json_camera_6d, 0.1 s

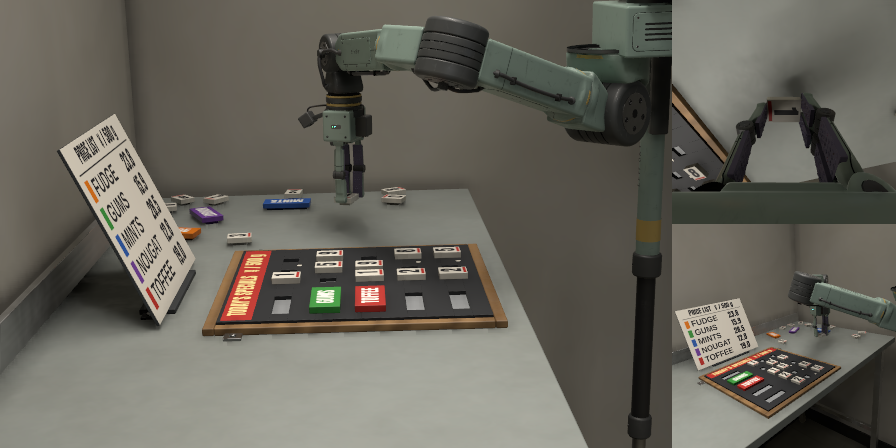R 19 -62 2016, 3 97 23, 36 -23 90, 41. Base. Camera 485, -4 -97 -23
{"arm": {"position": [0.019, -0.062, 2.016], "rotation": [-0.931, -0.057, 0.361, 0.364, -0.227, 0.903], "gripper": 0.041}, "base": [0.000, 0.000, 0.000]}

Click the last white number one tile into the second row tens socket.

{"arm": {"position": [0.013, -0.047, 1.958], "rotation": [-0.998, 0.017, 0.066, 0.060, -0.233, 0.971], "gripper": 0.033}, "base": [0.000, 0.000, 0.000]}
